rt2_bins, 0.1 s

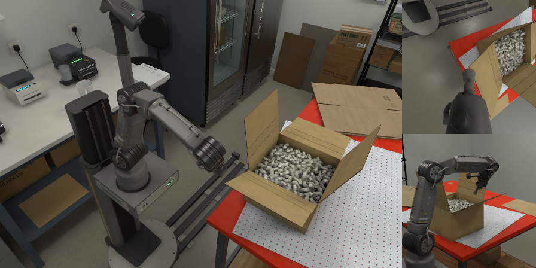R 479 58 412, -15 45 -88, 11 89 44, 40. Base. Camera 844 -506 1149, -46 60 -65, 79 62 1

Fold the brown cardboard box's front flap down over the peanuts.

0 138 125 113 140 131 126 0 128 128 128
